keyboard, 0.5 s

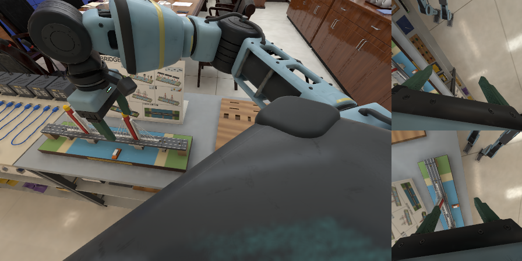R -201 294 264, 0 100 1, -14 1 -99, 80. L -422 216 -29, 0 100 0, -79 0 -62, 110. Base. Head -38 51. Camera 1395, 0 78 63, 100 0 0

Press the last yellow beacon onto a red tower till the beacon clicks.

esc
